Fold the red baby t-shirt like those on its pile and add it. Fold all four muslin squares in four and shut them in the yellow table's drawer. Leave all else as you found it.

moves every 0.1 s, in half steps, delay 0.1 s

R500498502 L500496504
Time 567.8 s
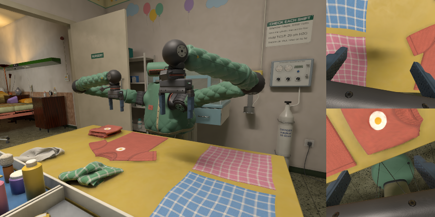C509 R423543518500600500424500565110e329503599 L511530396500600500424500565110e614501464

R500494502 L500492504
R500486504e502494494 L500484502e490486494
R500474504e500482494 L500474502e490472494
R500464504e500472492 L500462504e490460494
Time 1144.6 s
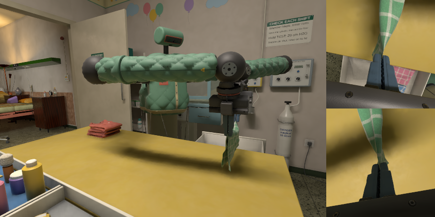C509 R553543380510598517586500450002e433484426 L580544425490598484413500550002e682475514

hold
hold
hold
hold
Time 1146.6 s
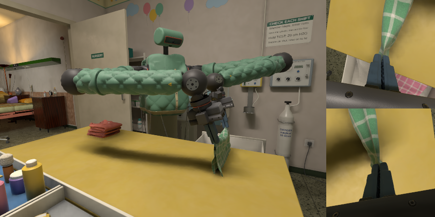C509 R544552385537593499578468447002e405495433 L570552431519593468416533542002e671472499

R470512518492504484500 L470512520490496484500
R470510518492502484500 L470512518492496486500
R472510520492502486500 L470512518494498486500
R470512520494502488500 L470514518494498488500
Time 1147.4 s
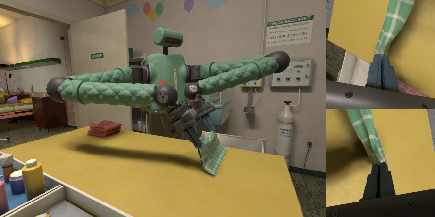C509 R531558392555583487568447449002e383504443 L558558438538583459422553534002e655474482

R476520518496502494500 L474520518498498494500
R474524518496502494500 L476522518498498494500
R476522518e480514516 L476524518496500496500e466518474
R476524516498500496500e484512514 L476526516496500496500
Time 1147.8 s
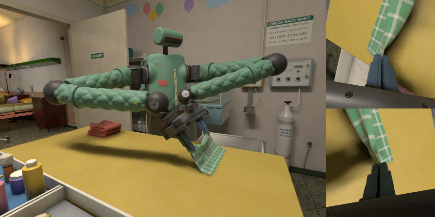C509 R525563395558580484564443449002e376507448 L552563441543580458424557532002e647478476

R478526516 L476526516
R478528518498500498500 L478526516
R478524516 L478526516
R478526516 L478526518
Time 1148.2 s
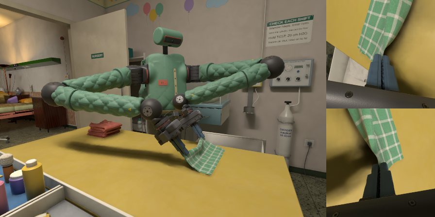C509 R520569398560578483563441450002e371509453 L547569444544578456425559531002e640482471

R476526516 L478526516
R478520516 L478520514
R482516514 L480518514
R488510512 L486510512
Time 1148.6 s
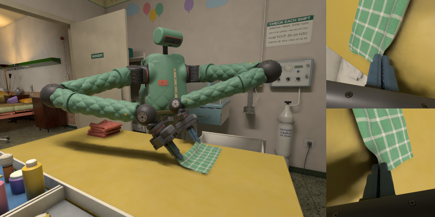C509 R515574401560578483563441450002e366511456 L542574447544578456426559531002e635488468

R490506508 L490506508
R496500506
hold
hold
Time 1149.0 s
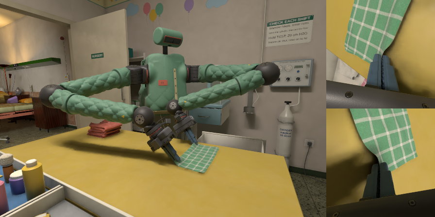C509 R513576403560578483563441450002e364512458 L540576448544578456425559531002e633490467

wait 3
R504496500 L504498504
hold
R504498502
hold
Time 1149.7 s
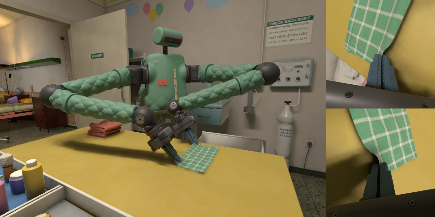C509 R513576402560578483563441450002e365512458 L540576448544578456425559531002e633490467

hold
R502492502500500500512 L502494502500498498512
R504488502500500500526 L504490500500498498526e496494498
R506486502 L504488500e502492500
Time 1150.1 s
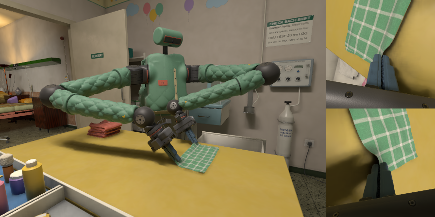C509 R513576402560578483563441450002e365512458 L540576448545578457426559530002e633490467

R504488502 L504488500e506494502
R502492502 Le500496500
R500492502 L500492502
R492484506502500502500 L492484508500500504500
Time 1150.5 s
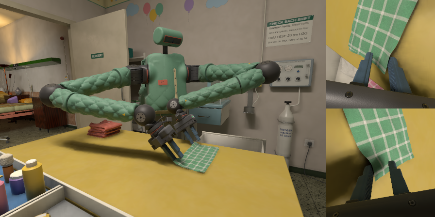C509 R514574402560578483563441450028e365511457 L541574448545578457426560530028e633488467

R484470510502500506500 L484470512502502506500
R480462514502500506503 L482464516504502506503
R484464516504498506500e498492500 L482464514504502506500e492468496
R490476510e500486496 L490476510502500504500e490468494
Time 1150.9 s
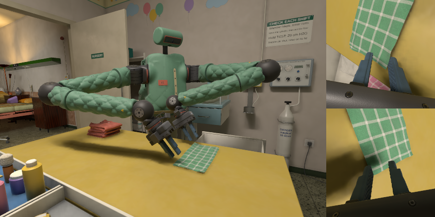C509 R511570404558580484565443449028e363508458 L538570450542580457424557532028e633486467

L496490504
hold
hold
hold
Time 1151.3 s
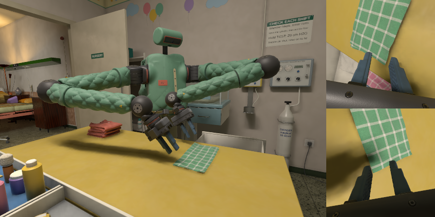C509 R510567405557581486566445449031e362506458 L536567451541581458423555532031e632481466

hold
R496492506500506504500 L506492498500506502500
R494488510502512506500 L512488492502514506500
R492484514506518508500 L522484486506522510500
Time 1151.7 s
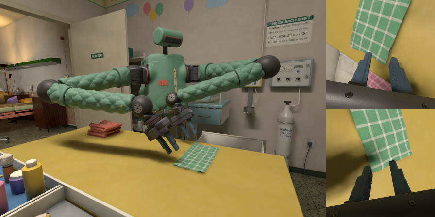C509 R509567405556582485566446448031e362505458 L537567450540581458423555534031e633481467

R492482518508522510503 L526482482508528512503
R492480520508524512500 L526480478508530512500
R492480520508524512500 L524482476508530510500
R494484518508524510500 L522482476508530510500e557480545
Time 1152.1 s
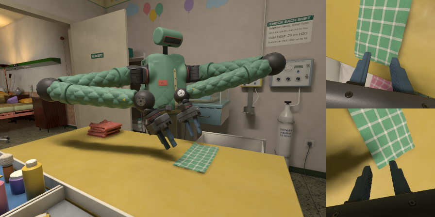C509 R507564408547586481560453436032e362503458 L541564446526586456427547550034e646477475

R496486516510526510500 L520484474510532510500
R500488518510526510500 L520488474510532510500
R504490516510526510503 L520492476510530508503
R508494516510526508500 L520494474510530508500
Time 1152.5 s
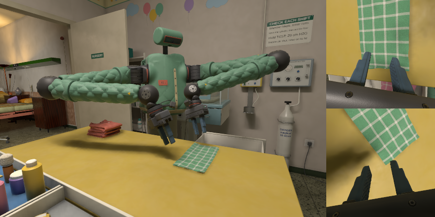C509 R506561411538590480550461423034e364501456 L545561440510590458438538568034e657473485

R508496516512526506500 L518496474510532508500
R510498516512526506500 L516496472510532508500
R514496518510528506500e534498476 L516496470510532506500e516492520
R516498518510528506500 L514496470512532504500
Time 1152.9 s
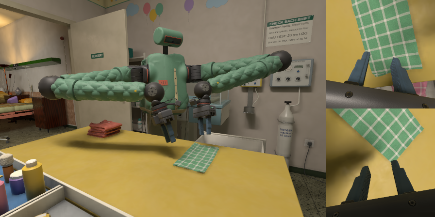C509 R508561414529594481536470412037e369501452 L549561434497593465453530583037e665472492

R516498518512526504503 L514496470512532504503
R520498518512526502500 L512498468510532504500
R520496518510528502500 L510498468510532502500
R520498518510528502500 L506498470510532502500
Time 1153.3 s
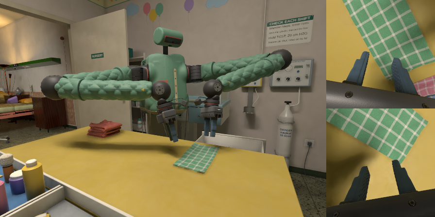C509 R511561417523596483518479404040e375501448 L552561427487596474473521594040e667470495

R518498518510528502500 L504496472510532502500
R518498516510528502500 L502498474510532500500e486508482
R520496516510530500500 L500496476510534500500e478504476
R520498514508528498500 L498500478508532500500
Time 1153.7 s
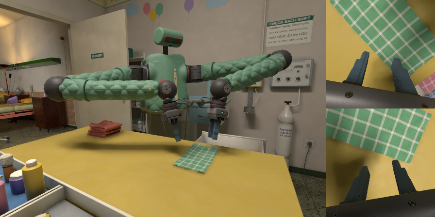C509 R515561420519597486498486401040e380502445 L552561421481597486496514599040e665470493

R520502514508528498500 L498502480508532498500
R520504514508530500500 L498504480508534498500
R520508512508530498500e530512488 L498508480508534498500
R522510512508530498500 L496512482506532498500
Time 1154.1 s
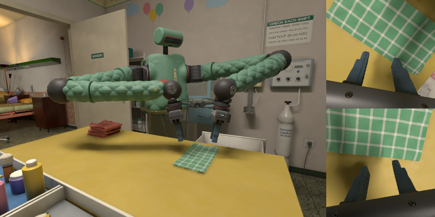C509 R519562423517598488477492403040e385505443 L552561416480598497520507598040e662472489

R520512512506530498500 L494510484506532498500
R518510510506526498500 L494510486504528498500
R516508508504522498500 L494508490504524498500
R512506506502516498500 L496506494502518498500
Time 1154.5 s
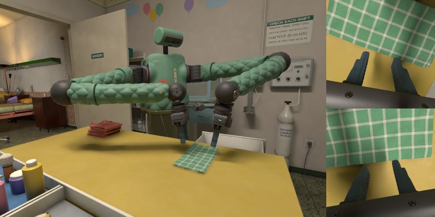C509 R524565424516598490457498410040e389507441 L551564412481598506542502591040e657475484

R508504506502512498500 L498502498502512498500e480508482
R504500504 L498500500500506498500
hold
L500498502500500500500
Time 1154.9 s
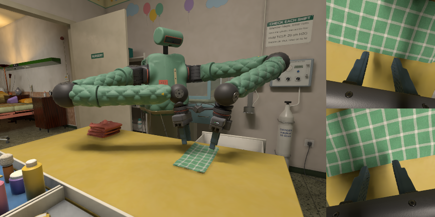C509 R526566425516598490449500414040e391509440 L550566411484598509550500586040e654475482

hold
hold
hold
R502502504500500500503 L496502508500500500503
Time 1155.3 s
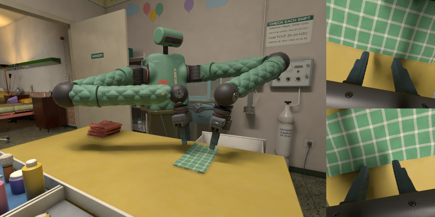C509 R526566425516598490449500414040e391509440 L550566411484598509551500586040e654475482

R506506506500500500509 L492508514500500500509
R508514508500502502500 L490516518500502498500
R510522508502502502507 L488522518498502498505
R508528508 L488528516
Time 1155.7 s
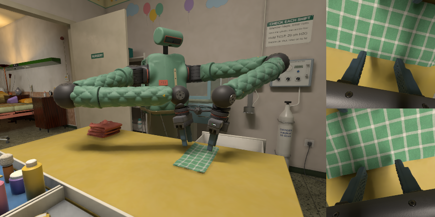C509 R527568426515598490448500414050e392510440 L549568413484598510551500586050e654476481

R508532504502500502500 L490532512498500498500e484518486
R506528502e516514496 L494528508
R504524502500500502500 L496524506
R500514500500500502500 L498516504498500498500
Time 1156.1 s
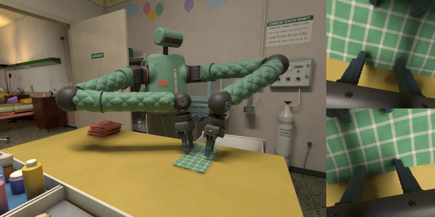C509 R528575426514599492448500414050e395514440 L547575415485599509551500586050e652478480

R500512502 L500512504
L500504502
R500500502
hold
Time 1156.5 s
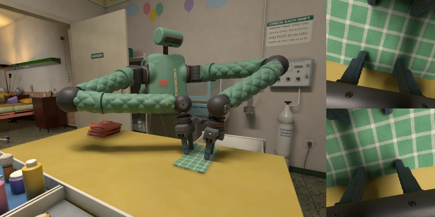C509 R528577426514599492448500414050e395515440 L547578415486599508551500586050e652480479

L500496502
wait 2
R500498502 L500498502
R502502502 L500502502
R502504502 L498504502
R502504502 L498504502
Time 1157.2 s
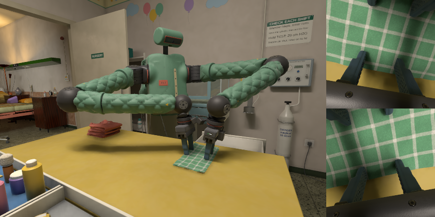C509 R528578426514599492448500414050e395515440 L547578415486599508551500586050e652480479

R500502502500500500493 L500504502500500500494
R500502502 L500504504
R502504502 L500504504
R502506500
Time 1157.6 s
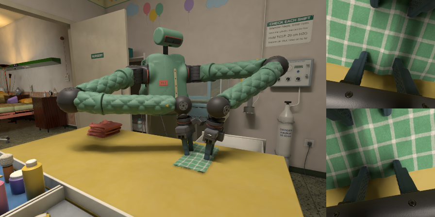C509 R528579426514599492448500414043e396515440 L547579415486599508551500586044e651480479

R502504500500500500496 L500504502500500500494
hold
R500504502
hold
R500504502500500500494 L500504502500500500495
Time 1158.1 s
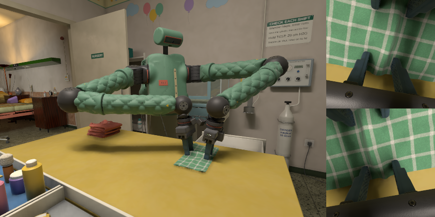C509 R528579426514599492448500414039e396516440 L546579415487599508551500586038e651481479

hold
R500502502
hold
R500504502500500500494 L500504502500500500494
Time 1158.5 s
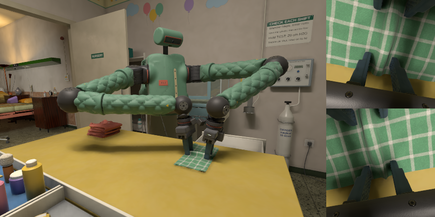C509 R528579426513599492448500414034e396516440 L546579415487599508551500586033e651480479

hold
L502502502
R500502502
R500502502500500500495 L500504504500500500495
hold
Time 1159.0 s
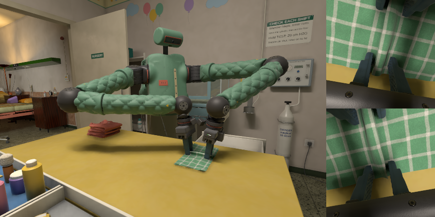C509 R528579426513599492449500414023e396516440 L546579415487599508551500586023e651480479

R500504502
hold
R500504502500500500494 L500502502500500502494
hold
L502504502
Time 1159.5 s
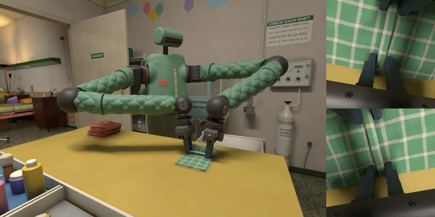C509 R528579426514599492449500414018e396516440 L546579415487599508551500586017e651481479

hold
R500502502500500500494 L500504502500500500494
hold
R502504502
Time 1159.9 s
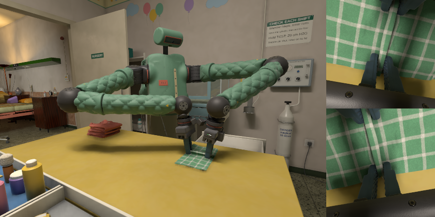C509 R528579426514599492449500414012e396516440 L546579415486599508551500586012e651481479

hold
R500504502500500500494 L500502504500500500494
R500504502500500500494 L500502504500500500494
R500504502500500500495 L500504502500500500495
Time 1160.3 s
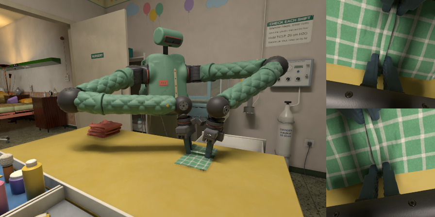C509 R528579426514599492449500414010e396516440 L546579415486599508551500586010e651481479

R500504502498500500495 L500504502500500500495
R500502502498500500495 L500502502500500500495
hold
R500504502
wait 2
R500494502 L502494502
R500484502 L502484502
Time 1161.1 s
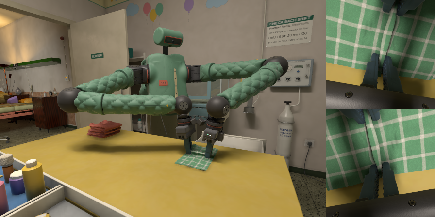C509 R529579426514599492449500414009e396516440 L546579415487599508552500586010e651481479

R500470502 L502470502
R500460504500500498500 L502458504
R500454504 L502454504
R500454504500500498500 L504456502e496482498
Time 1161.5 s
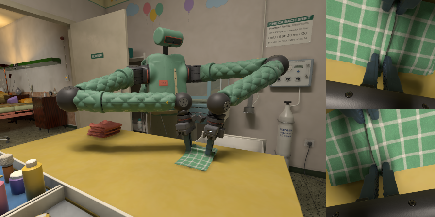C509 R529574426514599492449500414009e395514439 L547574415486599508552500586009e652478480

R502454502 L508456500
R504456502498500498500 L508456500500498500500
R508456504 L510458502
R508458504498500498500e510484494 L512456502
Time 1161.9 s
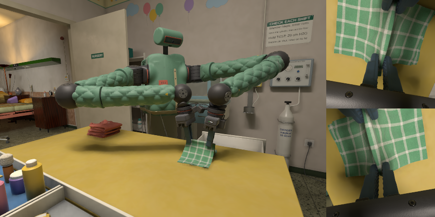C509 R529565426516598491449500414009e395510439 L548565415486599508551500586009e654473481

R510458504e512482492 L514456502
R512458504500500498500e510484492 L516458504
R514458506 L518460504
R516458506500500498500 L520458504
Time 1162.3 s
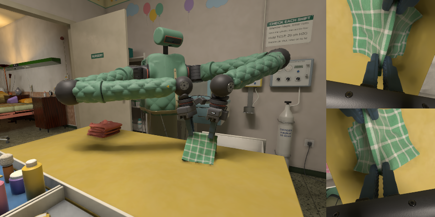C509 R531557426517598490449500414009e396506437 L550557416486599508551500586009e656469484

R520462508 L526460506
R524464510498500500500 L528464508
R528468512498500500500 L532468510e512490514
R530472514 L534472510
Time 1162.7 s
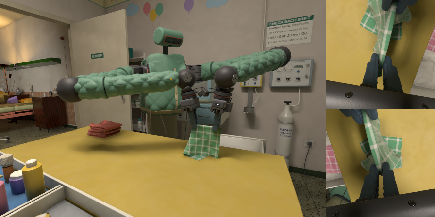C509 R536549427518598489449500414009e400503435 L554549416486599508551500586009e660466488

R528476514 L532476510
R524480512 L528482508
R516486508 L522486506
R510490508500500498500 L516490504
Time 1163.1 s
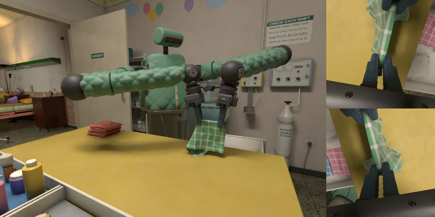C509 R542544429519598489449500414009e406501433 L560544418486599508551500586009e664464492

hold
R498498504500500500500
hold
L502498500
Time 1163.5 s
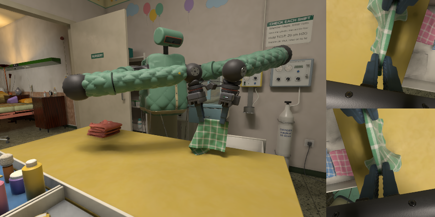C509 R544543429520597489449500414009e408501432 L562543419486599508551500586009e665464494

hold
hold
hold
hold
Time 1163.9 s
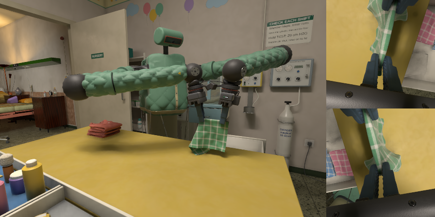C509 R544543429520597489449500414009e408501432 L562543419486599508551500586009e665464494

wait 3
R496494504500500500527 L502494500
R496492504 L502492500
R496492502
R498494502
R498494502
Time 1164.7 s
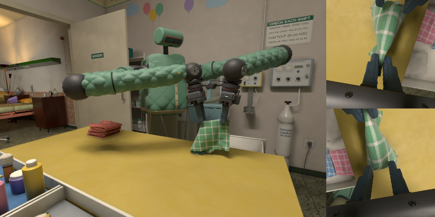C509 R543543430520597489449500414036e408500432 L562543419486599508551500586009e665463494

R498492502 L498494502
R488492504500498500500 L498488502500498498500
R476490506500496500500 L498480502498496496500
R458480508500492500500e464488510 L496466502498494494500e488480490
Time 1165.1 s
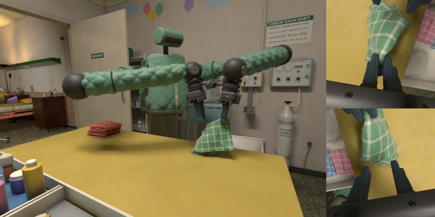C509 R543542430519597489449500414036e407500433 L563542419486599508550500586009e665463494

R446468511500488500500 L496454500496490492500e484472490
R440464509500486500500 L494448500496488490500e482468490
R436470507500484500500 L494446498496486490500e480470488
R436482505500480502500 L492448496496484488500e478470486
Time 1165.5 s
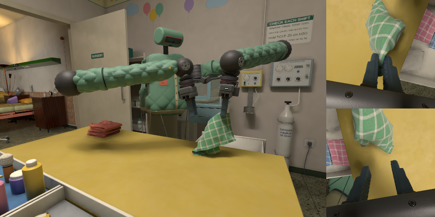C509 R533536431520597490456500410036e397496436 L562534418491600504544500590009e664456494

R432490501500478502500 L490448494496480488500e474466484
R432494499500476500500 L488452494496478486500e468464480
R432494497500474500500 L484454492496476486500e464462478
R432496495500472502500 L478456492496476486500
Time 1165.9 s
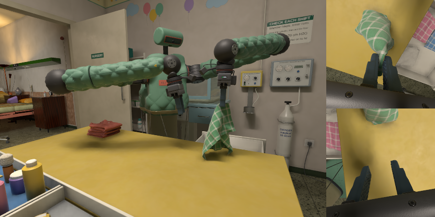C509 R519534431521598493471500404036e383495442 L561524417499600501532499595009e660448493

R434496495500470502500 L476458492496476486500
R440494493500470500500 L476460492496474488500
R444494493500472500500 L476464492498474488500
R444496493500472502500 L476466492500472488500
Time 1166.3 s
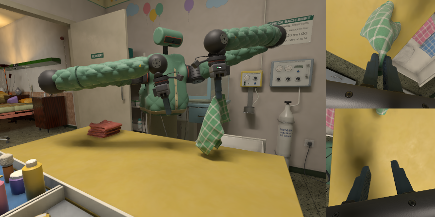C509 R505534430522598498492500400036e370494451 L555515415509600499514500599009e652439489

R446496491500472502500 L474470492500474488500
R448496489500472502500 L474470490500472488500e440472469
R454496491500474502500 L472474492500474488500
R456496491500476502500 L472476492500474488500
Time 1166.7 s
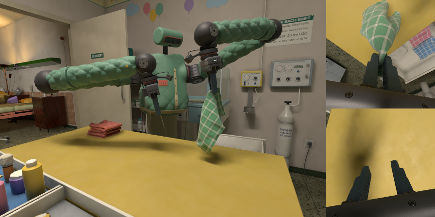C509 R493533427521598503512500401036e361494458 L550509412518598502494499600009e641432484

R458496488500476502500e478496518 L472478492500472488500
R460496486500476500500 L472480492502472488500
R462496486500476500500 L470482492504474488500
R462498488500476502500 L468482492504474490500
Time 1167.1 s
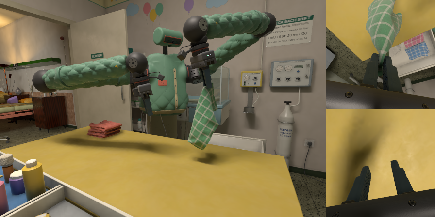C509 R484533424520598506530500404036e355493463 L543505410526596507474500597009e630427480

R464498488498478502500 L466482492504472490500
R466498488498478500500 L466484494504472490500e432496469
R466498488500478500500 L464484494504472490500e430498469
R466498488500478502500 L464482494504472490500e432504469
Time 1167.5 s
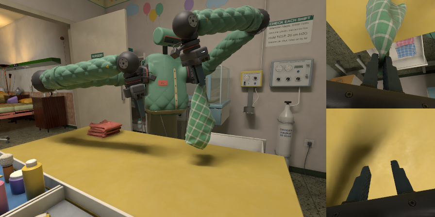C509 R476533421518598509545500411036e351493467 L536502408531594516456500590009e618424475

R468498488500480502500 L462486492506472492500e432510469
R470498488500480500500 L462488492506474492500
R472498486500480500500 L460488492506472492500
R474498486498480502500 L458488494506472492500
